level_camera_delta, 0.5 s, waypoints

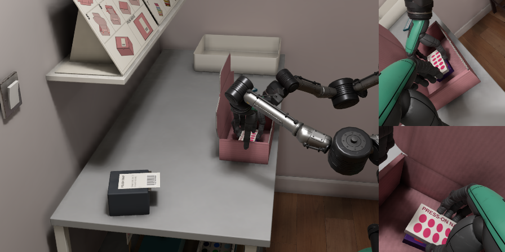R 179 866 1627, -11 97 -20, -97 -7 22, 48, tips 15 12 124, 21 75 125, 4 75 126, -12 74 122, -27 70 109. L 166 787 1465, 1 100 0, -25 0 -97, 88, tips 15 5 124, 21 -98 125, 4 -98 125, -12 -99 122, -27 -95 107. Base. Camera 1706, -1 45 89, 100 2 0

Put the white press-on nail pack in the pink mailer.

R501504500500500499485t501515499i500492499m500496499r500498500l500501500 L495503497499504500501i500501500m500500500r500500500l499496498 B500500500
